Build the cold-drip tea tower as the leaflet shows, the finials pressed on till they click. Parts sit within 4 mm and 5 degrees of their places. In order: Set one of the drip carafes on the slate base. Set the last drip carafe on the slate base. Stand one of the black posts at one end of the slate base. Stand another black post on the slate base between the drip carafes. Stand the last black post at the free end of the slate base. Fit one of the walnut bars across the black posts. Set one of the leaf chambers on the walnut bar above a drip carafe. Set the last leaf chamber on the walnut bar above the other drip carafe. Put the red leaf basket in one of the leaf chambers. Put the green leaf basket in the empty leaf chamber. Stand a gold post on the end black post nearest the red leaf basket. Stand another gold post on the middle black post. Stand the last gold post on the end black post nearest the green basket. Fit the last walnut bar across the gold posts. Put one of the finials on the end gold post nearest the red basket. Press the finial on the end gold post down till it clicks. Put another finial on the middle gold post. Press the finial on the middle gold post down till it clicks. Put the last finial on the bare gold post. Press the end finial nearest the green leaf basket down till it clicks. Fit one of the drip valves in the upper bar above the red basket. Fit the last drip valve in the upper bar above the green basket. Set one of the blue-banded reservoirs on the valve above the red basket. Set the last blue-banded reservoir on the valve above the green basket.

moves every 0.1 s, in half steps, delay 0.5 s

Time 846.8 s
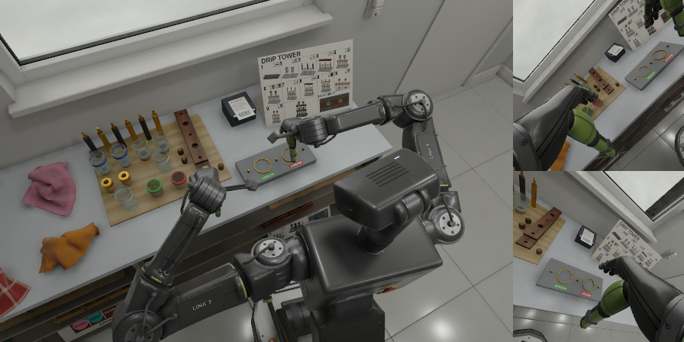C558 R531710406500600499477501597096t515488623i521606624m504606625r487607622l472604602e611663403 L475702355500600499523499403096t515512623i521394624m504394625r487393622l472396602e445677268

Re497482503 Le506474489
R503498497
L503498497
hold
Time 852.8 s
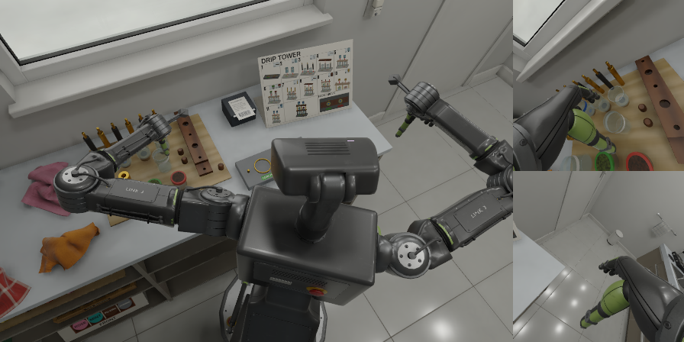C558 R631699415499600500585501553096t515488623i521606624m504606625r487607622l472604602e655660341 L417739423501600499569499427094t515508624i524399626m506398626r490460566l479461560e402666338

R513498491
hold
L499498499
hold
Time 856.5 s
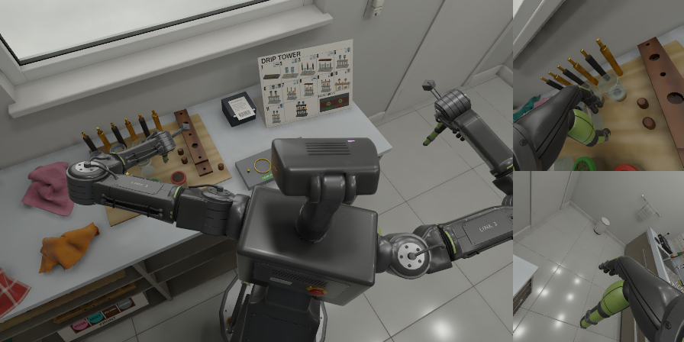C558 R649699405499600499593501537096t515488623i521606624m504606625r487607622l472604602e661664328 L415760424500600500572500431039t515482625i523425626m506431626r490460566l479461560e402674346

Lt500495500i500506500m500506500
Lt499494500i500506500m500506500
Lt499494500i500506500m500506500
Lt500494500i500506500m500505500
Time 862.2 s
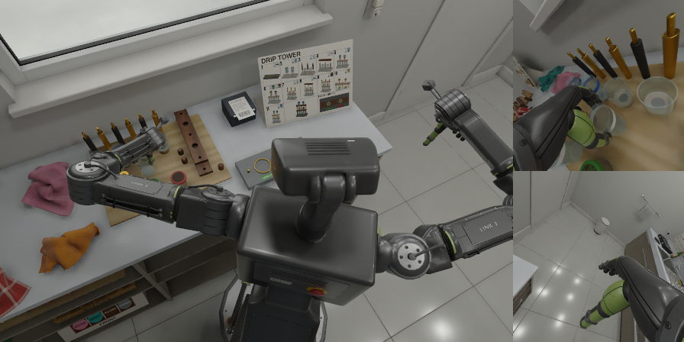C558 R649699405499600499593501537096t515488623i521606624m504606625r487607622l472604602e661663328 L399760419499600500594501467056t515489624i524417625m506420625r490460566l479461560e402674346

Lt501481498i499505499m500509498r500500497l501500497
Lt502475496i499509498m500512497
Lt502478497i499511498r500500497
Lt501478496i499513498m500512497r500500497l501500497
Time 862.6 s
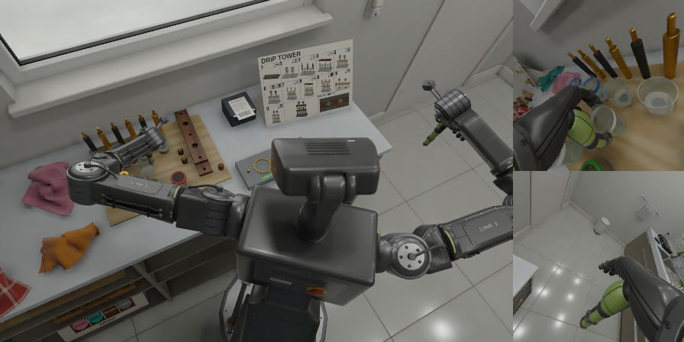C558 R649699405499600499593501537096t515488623i521606624m504606625r487607622l472604602e661663328 L399760419499600500594501467056t515492624i524422626m506420625r490460566l479461560e402674346

hold
L501494499r500500497
L501482499r500500497l500500498
L501464499
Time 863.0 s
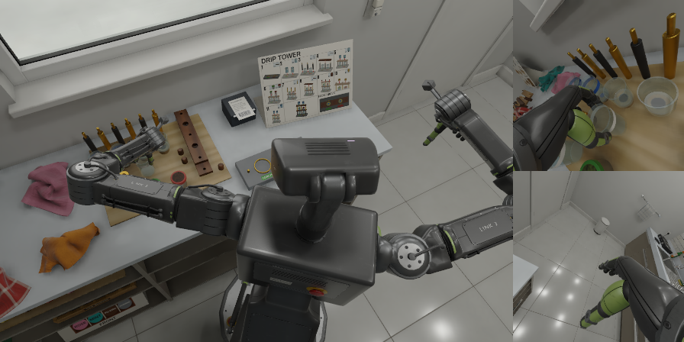C558 R649699405499600499593501537096t515488623i521606624m504606625r487607622l472604602e661663328 L399760419499600500594501467051t515488624i524422625m506422625r490460563l479461557e402674346

L501436499t502477497r499499497l500499498
L506414497
L521406499500504500500
L541414503500506500500r500499499l500499499
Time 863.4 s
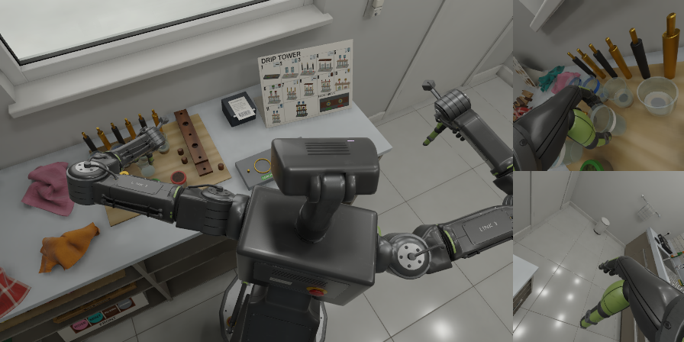C558 R649699405499600499593501537096t515488623i521606624m504606625r487607622l472604602e661663328 L399759419499600500594501467051t515488624i524422625m507423625r491460560l480461555e402674346

L569440507500510500500
L594468511499516499500
L614492515499518499500r500499499l500499499
L625502518500520500500
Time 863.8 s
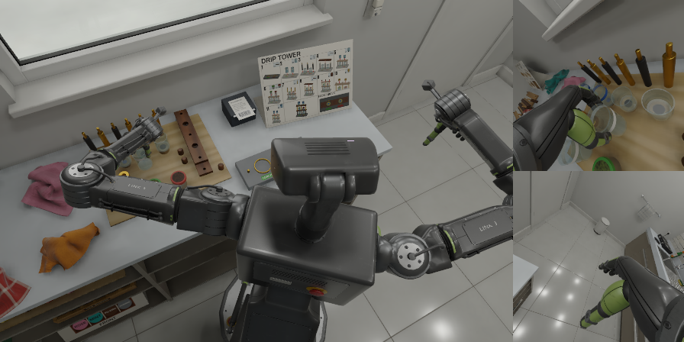C558 R649699405499600499593501537096t515488623i521606624m504606625r487607622l472604602e661663328 L400745419499600500594501467051t515488624i524423625m507423625r490459557l479460552e402670342

L630506517500520500500
L631508515500520500500
L628508515500520500500e540564588
L630508517500520500500e549558591
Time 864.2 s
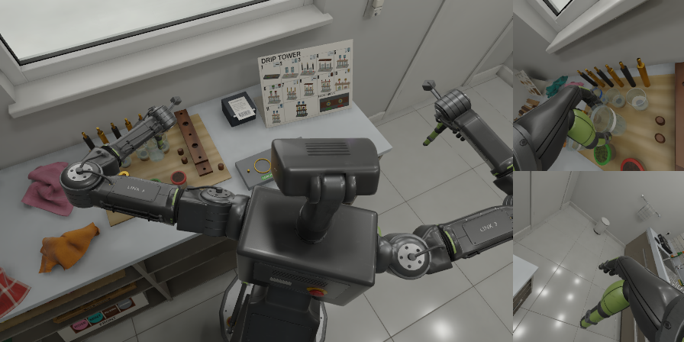C558 R649699405499600499593501537096t515488623i521606624m504606625r487607622l472604602e661663328 L419735422499600500590501457051t515488624i524423625m507423625r490458557l478459551e402673346

L630506517500520500500
L628508515499520499500
L628508515500520497500e580544584
L630508517500522497500e582514583
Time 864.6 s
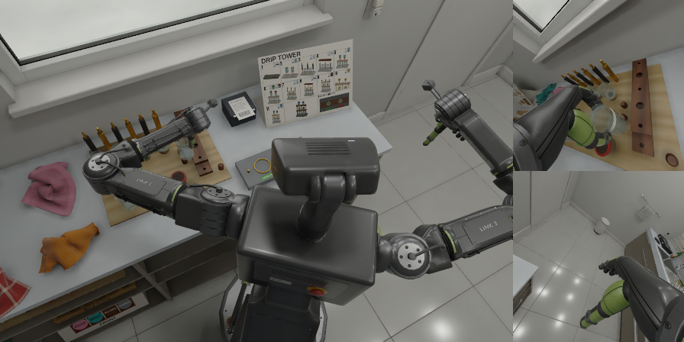C558 R649699405499600499593501537096t515488623i521606624m504606625r487607622l472604602e661663328 L444736425499600500584501445051t515488624i524423625m507423625r490458556l478458551e406683358

L630506517500522500500e589484584
L628506515500520500500e593466580
L630506514501520499500e596456572
L630506514500520497500e605446564
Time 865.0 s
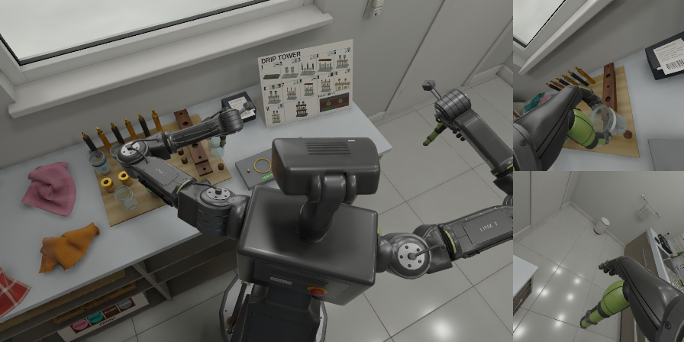C558 R650699405499600499593501537096t515488623i521606624m504606625r487607622l472604602e661663328 L472738429499600501575501433051t515488624i524423625m507423625r490458556l478458551e419696378

L628504515500520497500e607458551
L624506516500520500500e607486537
R497498497 L613514513500518500500e598506524
L597524511500516497500e586514513
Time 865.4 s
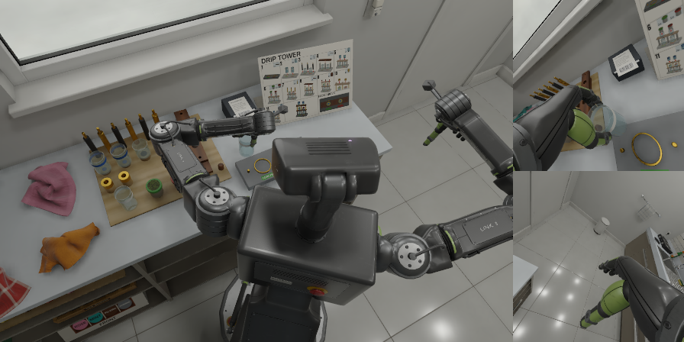C558 R650699405499600499593501537096t515488623i521606624m504606625r487607622l472604602e661663328 L500740433499600501563501423051t515488624i524423625m507423625r490458556l478458551e438695395

L569532507500512497500e562518505
L539534504501508499500
L515520502501504499500
L503506500
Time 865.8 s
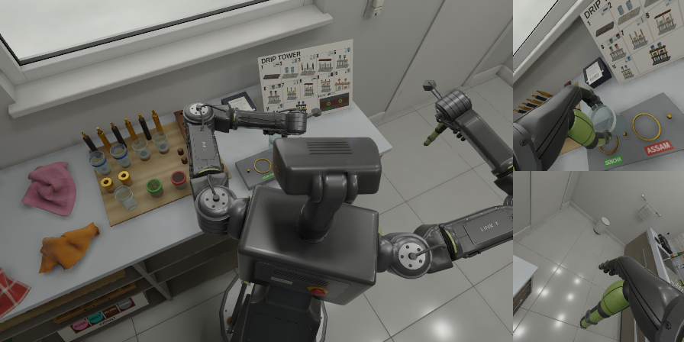C558 R650699405499600499593502537096t515488623i521606624m504606625r487607622l472604602e661663328 L527742436499600501551502414051t515488624i524423625m507423625r490458556l478458551e461687407

hold
hold
hold
hold
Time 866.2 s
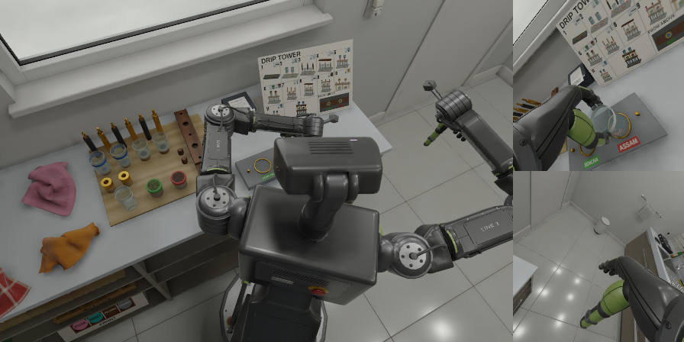C558 R650699405499600499593502537096t515488623i521606624m504606625r487607622l472604602e661663328 L541749438499600501544502410051t515488624i524423625m507423625r490458556l478458551e476690408

hold
L494498500
hold
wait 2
L497498497
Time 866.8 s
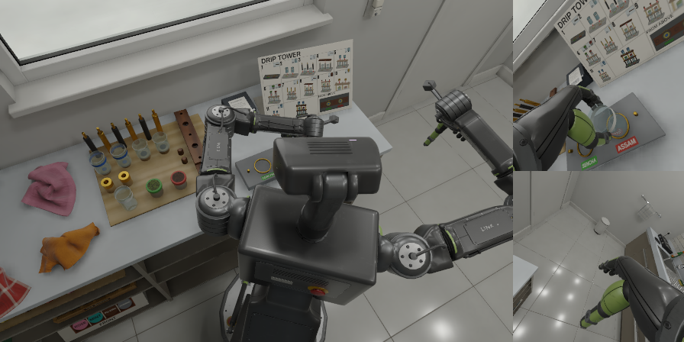C558 R650699405499600499593502537096t515488623i521606624m504606625r487607622l472604602e661663328 L541750438500600501544502410051t515488624i524423625m507423625r490458556l478458551e476691408

L494502497
L493506495
L494508497
L496508498
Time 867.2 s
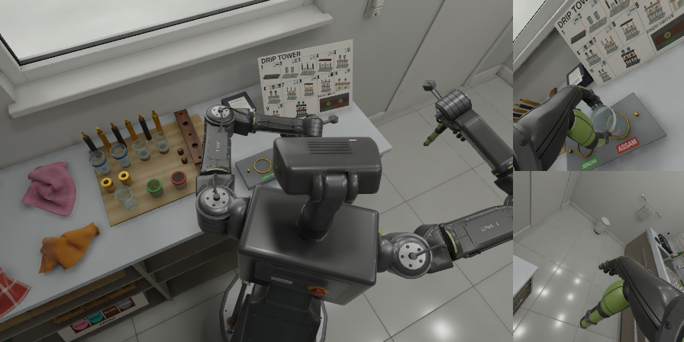C558 R650699405499600499593502537096t515488623i521606624m504606625r487607622l472604602e661663328 L541750438500600501544501410051t515488624i524423625m507423625r490458556l478458551e476691408

L496508498
L497508497
L499506499
L499504499
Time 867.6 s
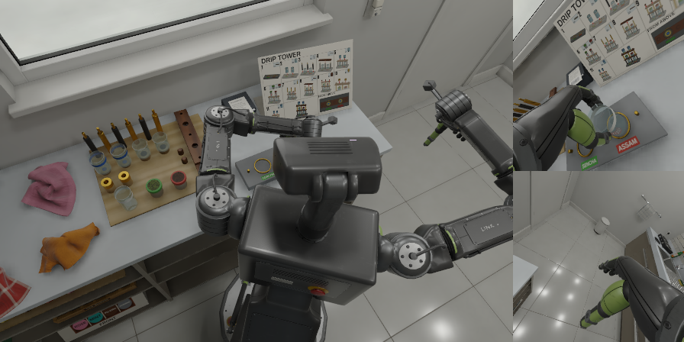C558 R650699405499600499593502537096t515488623i521606624m504606625r487607622l472604602e661663328 L540751438500600501544501410051t515488624i524423625m507423625r490458556l478458551e475691408

hold
hold
Lt501478497i499511498m499510498r499499500
Lt500489499i499505499m500505499r500499500
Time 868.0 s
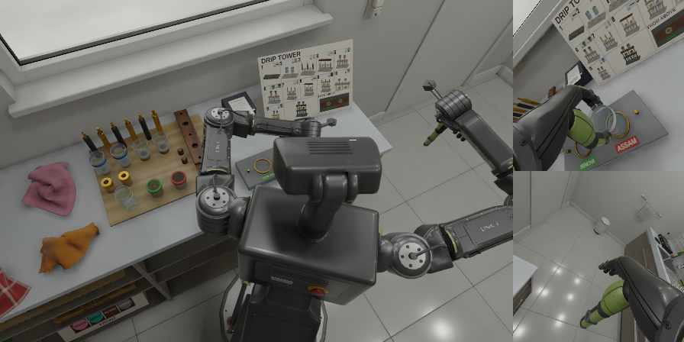C558 R650699405499600499593502537096t515488623i521606624m504606625r487607622l472604602e661663328 L540753438500600501544501410051t515488624i524423625m507423625r490458556l478458551e475693408

Lt500501500i500499500m501500500r500501500
L497496497t500502500i500498500m500498500r500501500
L497494497t500504500i500496500m500496500
L499484499t500510500i500487500m500487500r500501502l500501502
L496472498t500520499i499480500m500477500r500501503l500501503
L487452495500498500500t500515499i499485500r500501507l501502506
L475438490500494500500t500508500i500491500m500489500r500501506l500501504e481466503
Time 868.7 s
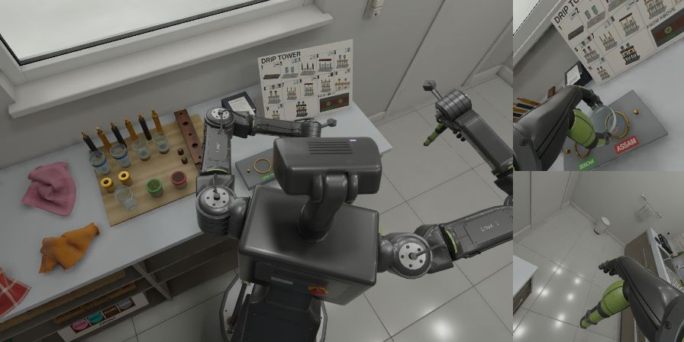C558 R650699405499600499593502537096t515488623i521606624m504606625r487607622l472604602e661663328 L540754438500600501544502410053t515490624i524422625m507422625r490458556l478458551e475693408

L450440481500488500500i500496500l500500503e463456501
L425454471500480500500r500500502l500500502e449442498
L400476465499474501500t500499500r500500502e431458490
L383492458497470500500r500500502e416488480
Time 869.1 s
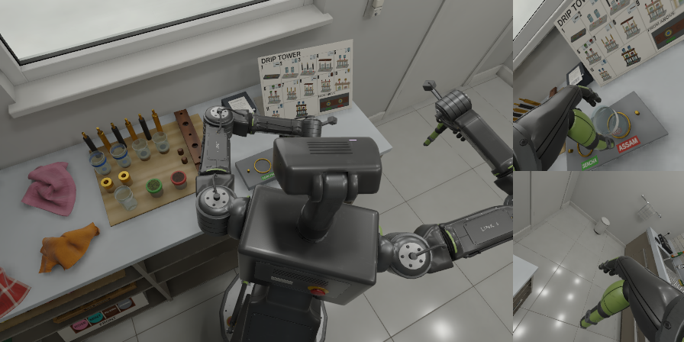C558 R650699405499600499593502537096t515488623i521606624m504606625r487607622l472604602e661663328 L540750438500600501544501410085t515505624i524405626m507405625r490459558l478459553e475692408

L376500454499466501500r500500502l500500501e409502472
L373504454499466501500
L374502455499466501500
L376504454499466501500l501500501
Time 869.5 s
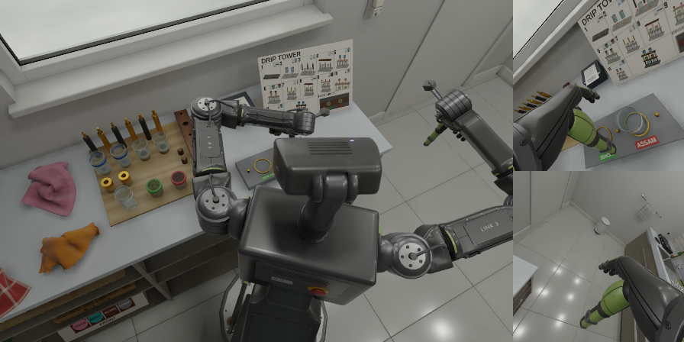C558 R650699405499600499593502537096t515488623i521606624m504606625r487607622l472604602e661663328 L528739434499600502554502416095t515508624i524399625m507399625r490460564l478460557e467682408

L376504454499468501500e405502435
L376502454499468501500l501501501e407496425
L376502454499466501500e409492416
L376504454499466501500
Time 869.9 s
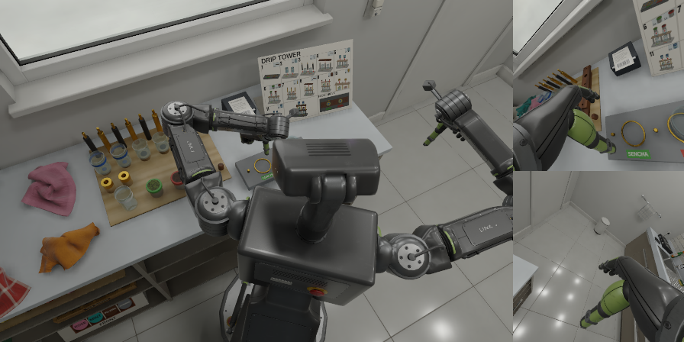C558 R650699405499600499593502537096t515488623i521606624m504606625r487607622l472604602e661664328 L501739425500600501572501431094t515508624i524399625m507399625r490460566l478460558e447681402

L377502455499468501500
L376502454499468501500
L376502454499468501500
L379502454499468501500
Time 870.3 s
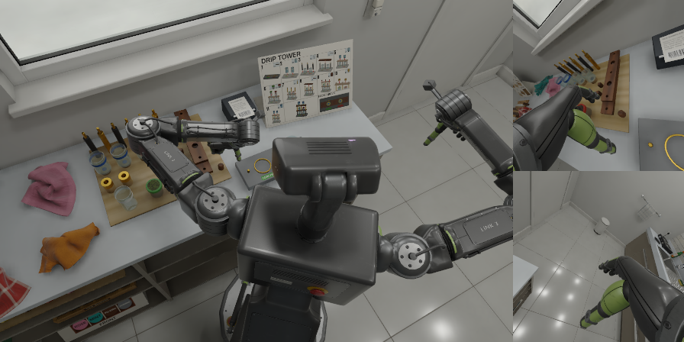C558 R650699405499600499593502537096t515488623i521606624m504606625r487607622l472604602e661663328 L475740415499600501587501451094t515508624i524399625m507399625r490460566l479461560e426681388

L379500454499466501500
L379500454500466503500
L380502455501468501500e486494399
L380502455501468501500e494496405
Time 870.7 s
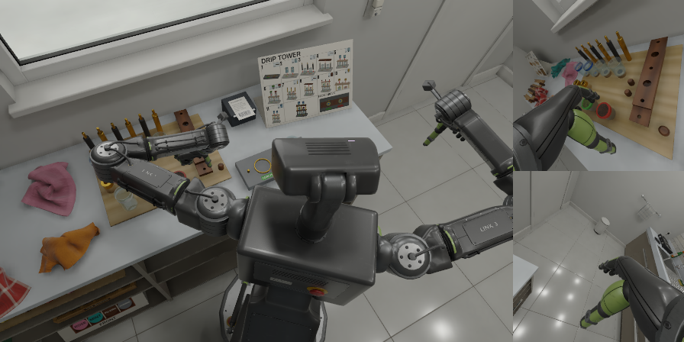C558 R649699405499600499593502537096t515488623i521606624m504606625r487607622l472604602e661663328 L448740406500600499596500473094t515508624i524399625m507399625r490460566l479461560e409680366

L383500456499468501500e499500422
L387500457499470501500
L405500465501474501500
L428500472500480503500
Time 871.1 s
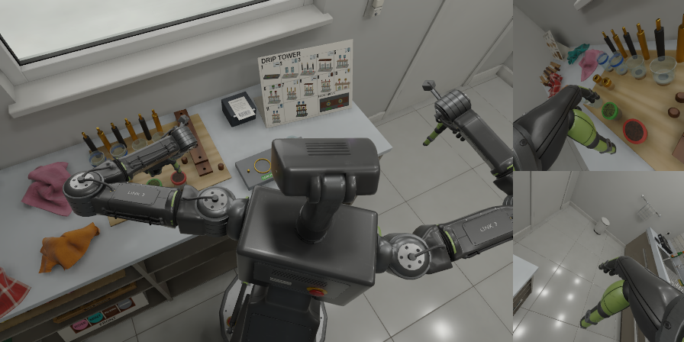C558 R649699405499600499593502537096t515488623i521606624m504606625r487607622l472604602e661663328 L419742395499600498600501501094t515508624i524399625m507399625r490460566l479461560e401678335

L461498484
hold
hold
hold
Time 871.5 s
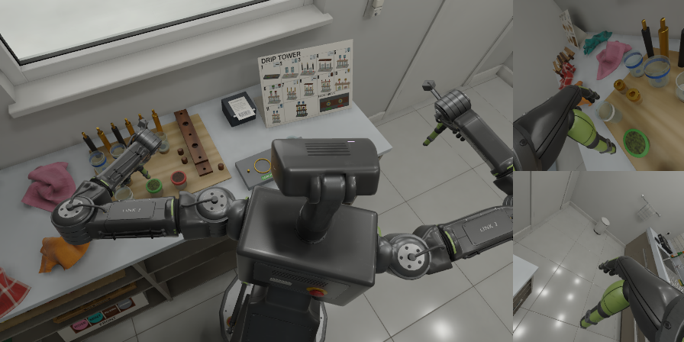C558 R649699405499600499593502537096t515488623i521606624m504606625r487607622l472604602e661663328 L397742387500600498598501521094t515508624i524399625m507399625r490460566l479461560e401677323

L501498499
hold
L504498499
hold
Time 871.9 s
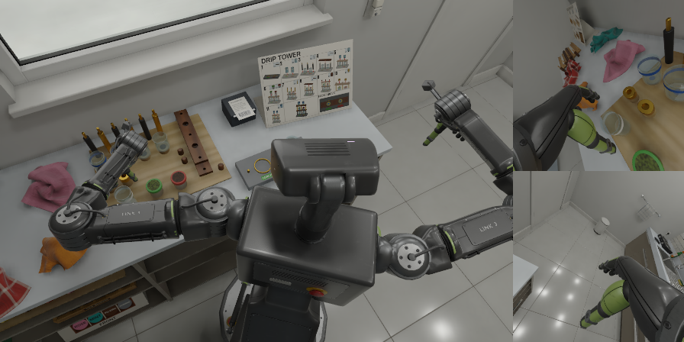C558 R649699405499600499593501537096t515488623i521606624m504606625r487607622l472604602e661663328 L389742385499600497596501527094t515508624i524399625m507399625r490460566l479461560e401677319

hold
hold
L502522496503498500500t500493500i500505500m500505500
L502546496504498499500
L502556496i500504500m500505500
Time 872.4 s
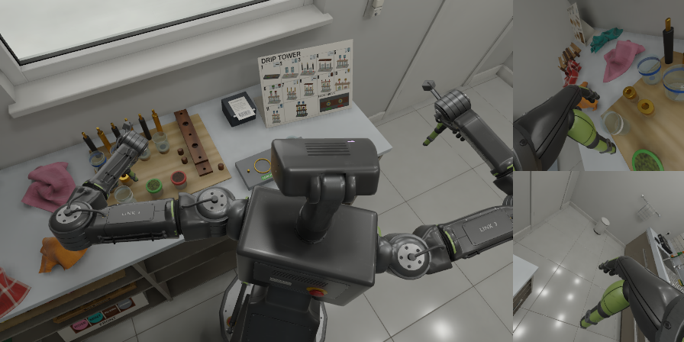C558 R649699405499600499593501537096t515488623i521606624m504606625r487607622l472604602e661663328 L390742385499600497596502527094t515508624i524399625m507399625r490460566l479461560e401677319

L502556496t500494500i500504500m500505500
L501546499t500493500i500504500m500505500
L501534499t500493500i500504500m500505500
L501520499t500494500i500504500m500505500
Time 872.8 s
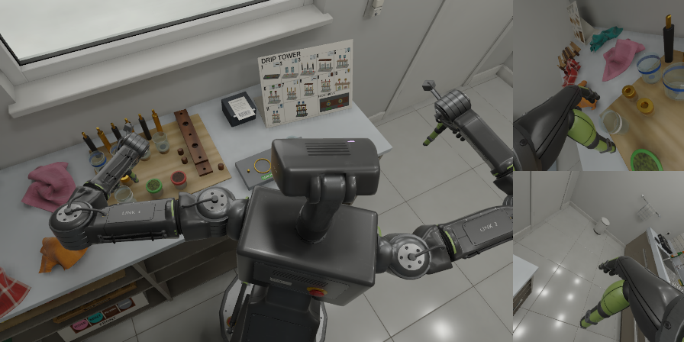C558 R649699405499600499593501537096t515488623i521606624m504606625r487607622l472604602e661663328 L390747384499600499596501527085t515502624i523403626m507402625r490460566l479461560e401676320

L501508499t500494500i500504500m500505500e499510501
L500502497t500495500i500504500m500505500e500508497
Lt500495500i500504500m499500500
Lt500495500i500504500m500499500
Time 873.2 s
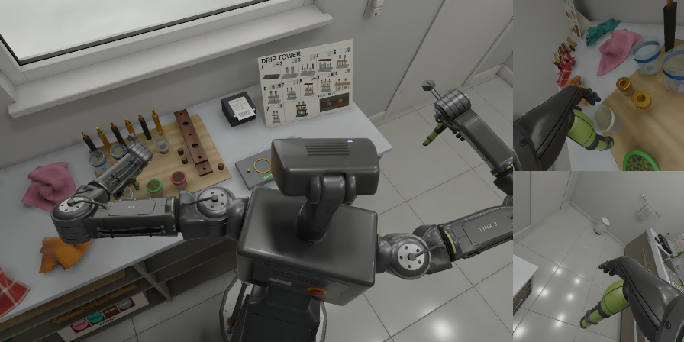C558 R649699405499600499593501537096t515488623i521606624m504606625r487607622l472604602e661663328 L390758384500600499596501527073t515495624i523407626m507408625r490460566l479461560e401677324

Li500504500
Lt500496500i500504500
Lt500497500i500504500
Lt500497500i500499500
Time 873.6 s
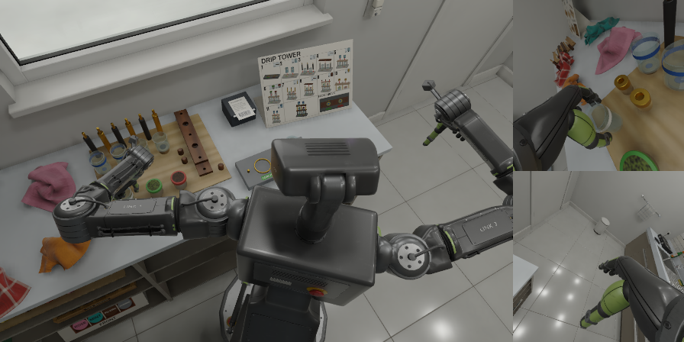C558 R649699405499600499593501537096t515488623i521606624m504606625r487607622l472604602e661663328 L390760384500600499596501527062t515489624i523412626m506412625r490460566l479461560e401678324

Lt500497500
hold
Lt500497500
hold
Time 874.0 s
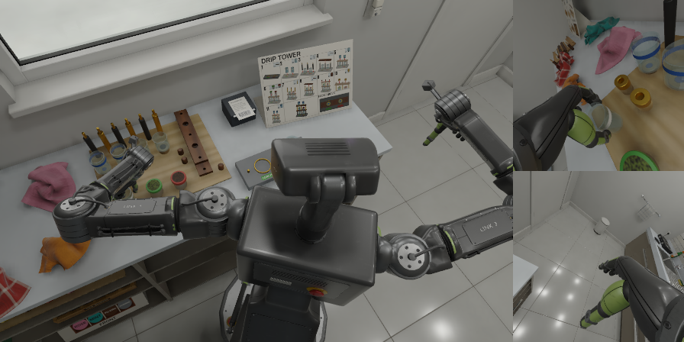C558 R649699405499600499593501537096t515488623i521606624m504606625r487607622l472604602e661663328 L390760384500600499596501527057t515485624i523416626m507411625r490460566l479461560e401678324

Li500502500m500503500
Lt500490498i500506499m500507499r500500497l500500498
Lt501482496i499510499m500511498
Lt501481496i499510500r500500497l501500497
Lt501479496i499511500m499511499r500500497l501499497
L501494499r500500497
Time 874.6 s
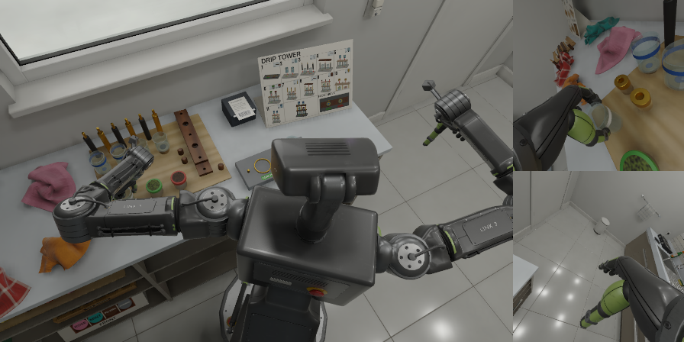C558 R649699405499600499593501537096t515488623i521606624m504606625r487607622l472604602e661663328 L390760384500600499596500527053t516481624i524415626m507411625r490460566l479461560e401678324

L503482500m500511499r500500497l500500498
L506466500t501480495r500500497l500500498
L515444508501506501500
L529428514500510500500r500499497l500499498
L550428525500516500500
L569438537500524500500
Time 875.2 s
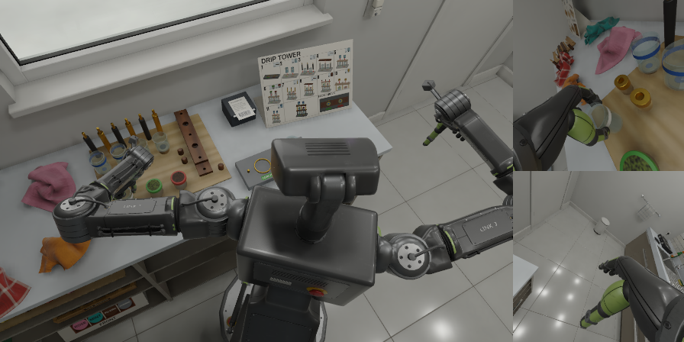C558 R649699405499600499593501537096t515488623i521606624m504606625r487607622l472604602e661663328 L390759384500600499596500527050t515479624i524417626m506413625r490460562l479460556e401678324

L586460546500532500500r499499499l500499498
L596482551500534500500
L603494552500536500500
L606496550500536500500r500499499
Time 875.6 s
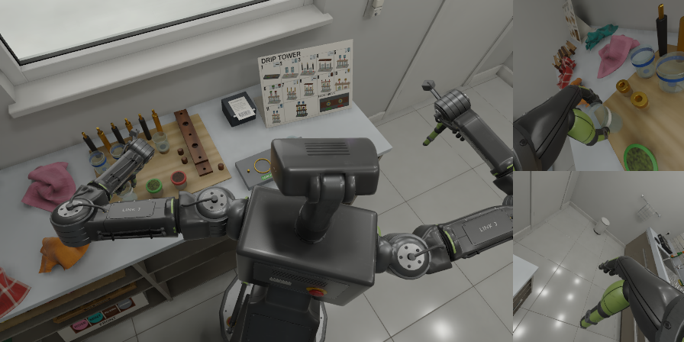C558 R649699405499600499593501537096t515488623i521606624m504606625r487607622l472604602e661663328 L393749386499600499597501524049t515479624i524417626m507413625r490460559l479460553e401677321

L608498547500536500500
L609498544500536500500
L610498540500538500500
L612500539500538500500
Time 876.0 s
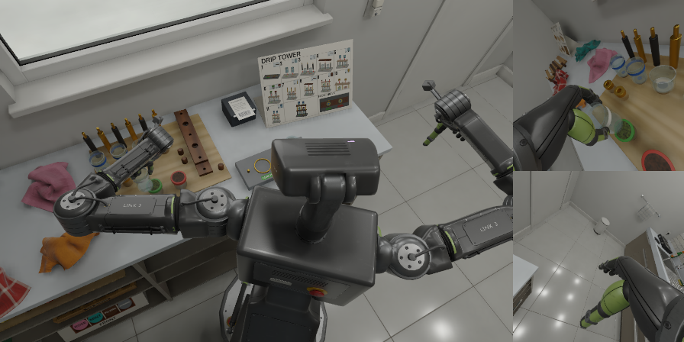C558 R649699405499600499593501537096t515488623i521606624m504606625r487607622l472604602e661663328 L413740397499600500600501499049t515479624i524417626m507413625r490459557l478459551e401677334

L612500536501536499500e538506598
L612502533501536499500
L615502530500538500500
L616504529500538500500
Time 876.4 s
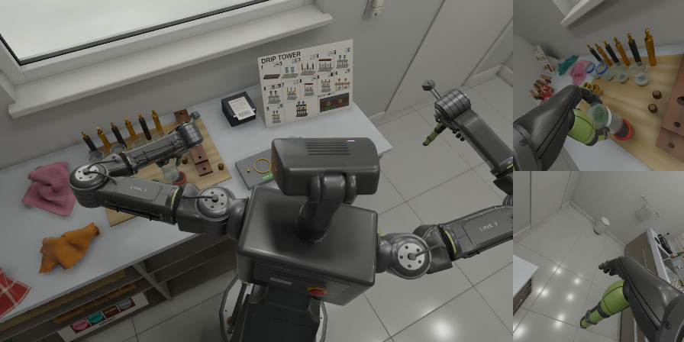C558 R649699405499600499593501537096t515488623i521606624m504606625r487607622l472604602e661663328 L434740406498600500597501476049t515479624i524417626m507413625r490458556l478459551e403679349

L616502526500536500500
L617504523499536499500e575504578
L618504522500538497500e581502570
L618504519501536499500e587506564
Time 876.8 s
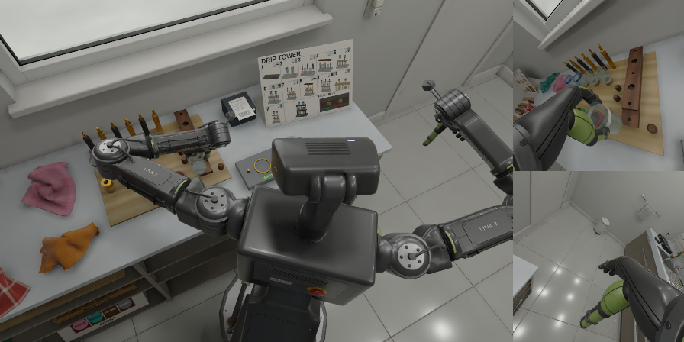C558 R649699405499600499593501537096t515488623i521606624m504606625r487607622l472604602e661663328 L458740414498600501587502450049t515479624i524417626m507413625r490458556l478459551e412681370

L608512514501534499500e580514551
L592522511500530500500e569512540
L566530507501520499500
L541532503501512499500
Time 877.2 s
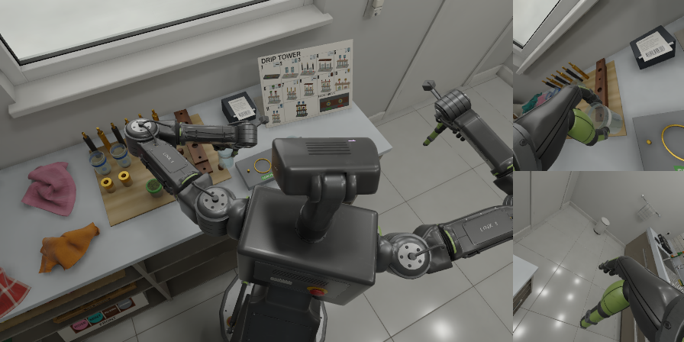C558 R650699405499600499593502537096t515488623i521606624m504606625r487607622l472604602e661663328 L486742421498600500567501426049t515479624i524417626m507413625r490458556l478459551e431683393

L517520501
hold
hold
hold
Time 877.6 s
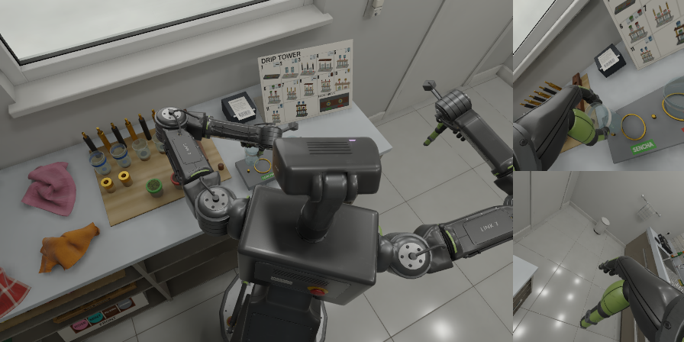C558 R650699405499600499593502537096t515488623i521606624m504606625r487607622l472604602e661663328 L507745424498600501549502413049t515479624i524417626m507413625r490458556l478459551e444685401

L499498499500502500500
hold
L502500496
L509504492
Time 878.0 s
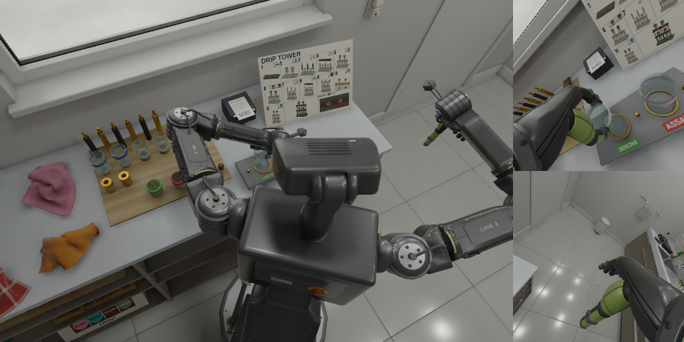C558 R650699405499600499593502537096t515488623i521606624m504606625r487607622l472604602e661663328 L513750425498600501544502410049t515479624i524417626m507413625r490458556l478459551e449687403

L512506489
L509506492
L504504496
Lt502480495r500499499
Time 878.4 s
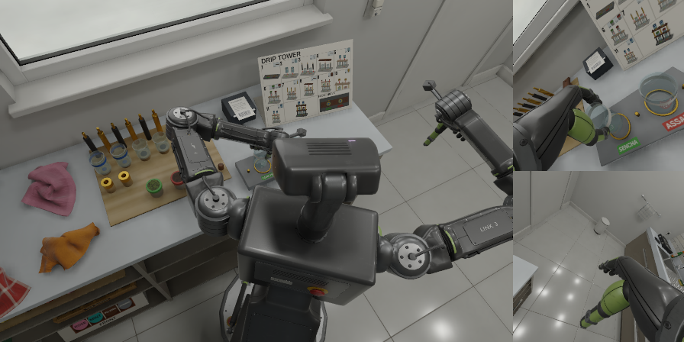C558 R650699405499600499593502537096t515488623i521606624m504606625r487607622l472604602e661663328 L513750425498600501544502410049t515479624i524417626m507413625r490458556l478459551e449687403

hold
hold
hold
hold
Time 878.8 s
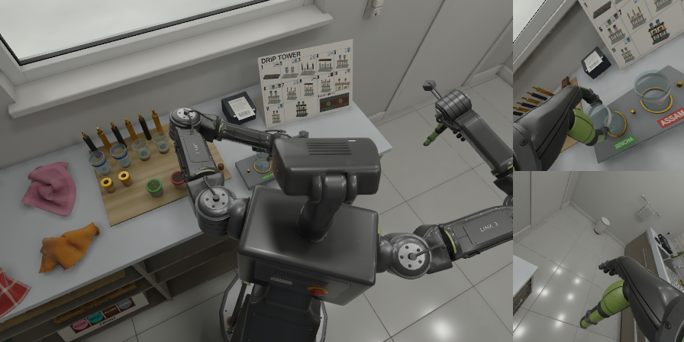C558 R650699405499600499593502537096t515488623i521606624m504606625r487607622l472604602e661663328 L515752423498600501544502410049t515479624i524417626m507413625r490458556l478459551e451689403

L496496498
L494496497
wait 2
L499498499
hold
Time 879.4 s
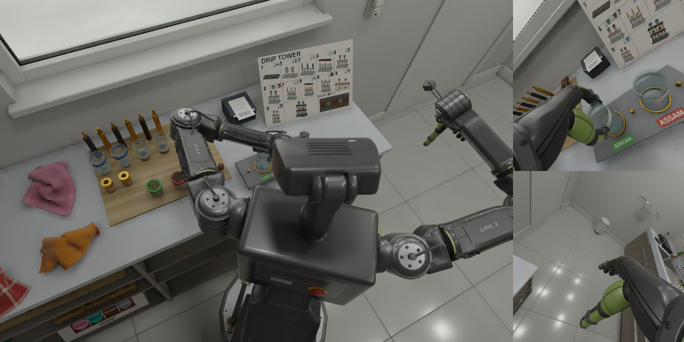C558 R650699405499600499593502537096t515488623i521606624m504606625r487607622l472604602e661663328 L515752423498600501544502410049t516479624i524417626m507413625r490457556l478459551e452689403

L500500500
L500502500
L499504499
L499506499
L499506499
L499504499
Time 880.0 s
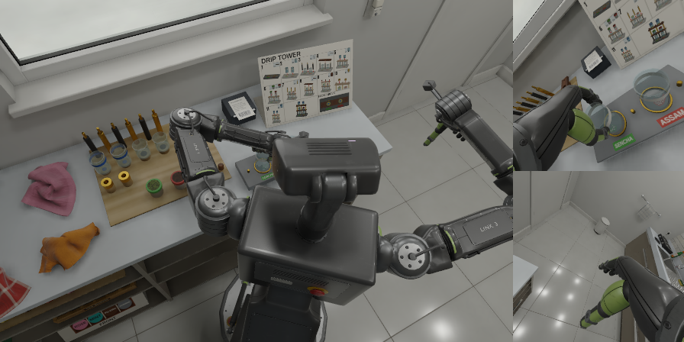C558 R650699405499600499593502537096t515488623i521606624m504606625r487607622l472604602e661663328 L515752423498600501544502410049t516479624i524417626m507413625r490457556l478459551e451689403

L499504499
hold
L499498499
hold
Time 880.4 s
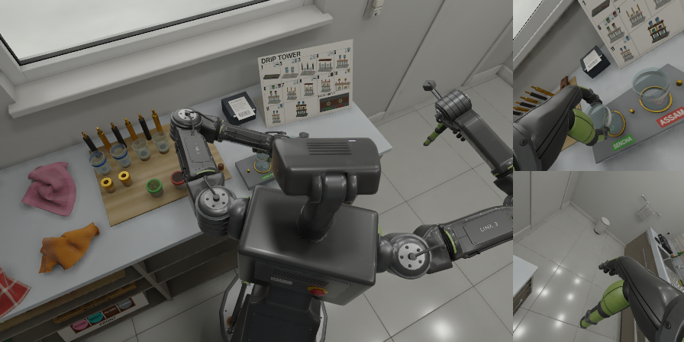C558 R650699405499600499593502537096t515488623i521606624m504606625r487607622l472604602e661663328 L515753423498600501544502410049t516479624i524417626m507413625r490457556l478459551e452690403

hold
hold
L497498497
hold
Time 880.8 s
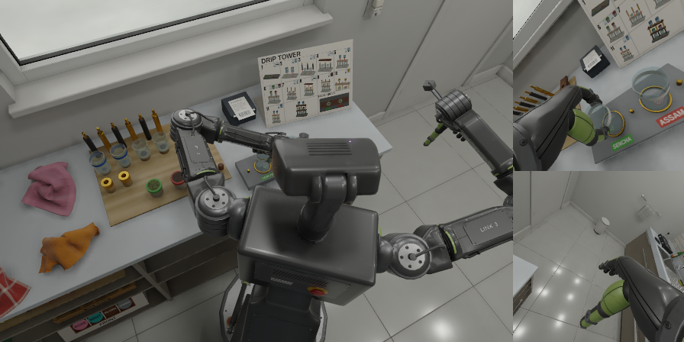C558 R650699405499600499593502537096t515488623i521606624m504606625r487607622l472604602e661663328 L515754423498600501544502410049t516479624i524417626m507413625r490457556l478459551e452690403

Lt501483496i499509499m500510499
Lt500493499i500504500m500504500
L499496499t500501500i500499500m500499500
Lt500503500i500497500m500497500
L499494499t500504500i500495500m500495500
L497486497t500520500i500486500m500486500r500501504l500500502
L497476497t500521500i500487500r500501503l500501503
L490458501i500494500m500494500r500502507l501502506
L480440505500498500500m500504500r500501504l500501504
L456436511500496500500
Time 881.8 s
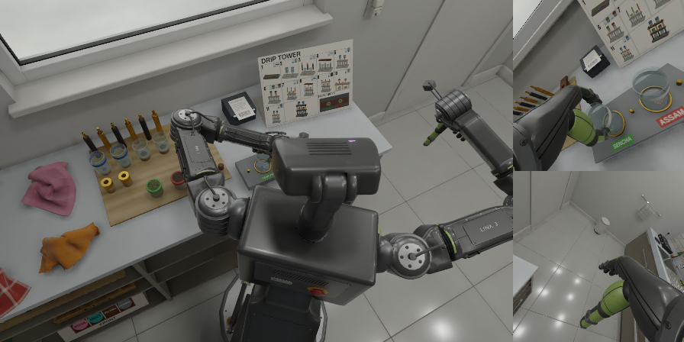C558 R650699405499600499593502537096t515488623i521606624m504606625r487607622l472604602e661663328 L515754423498600501544502410053t516481624i524415626m507411625r490457556l478459551e452690403

L431446517500496500500r500500502l500500502
L406466524500494500500t499500500r500500502e417472454
L388484529500494500500e405480438
L378494533500494500500i500500499r500500502l500500502e410490428
